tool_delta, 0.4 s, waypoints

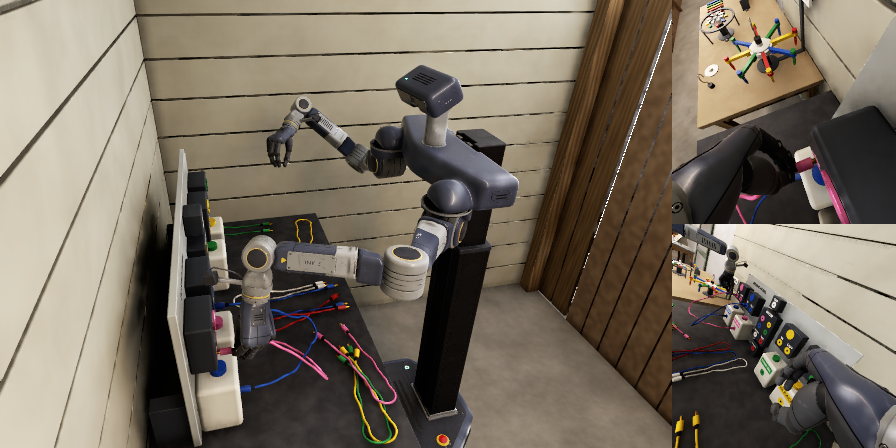R -184 680 1584, -4 94 -35, -59 -30 -75, 24, tips 15 27 124, 24 66 125, 6 67 126, -10 40 66, -21 39 59. L -201 781 774, -38 88 28, -33 -41 85, 0, tips 15 -39 125, 25 -54 126, 9 -54 126, -10 -40 60, -21 -40 54. Base. Camera 1014, 1 51 86, 100 -2 0

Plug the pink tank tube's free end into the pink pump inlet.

R500500500500500500501t500500500i500500500m500500500r500500500l500500500 L502501502500500500499t505458476i494520490m496520488r500499497l500499498 B500500500
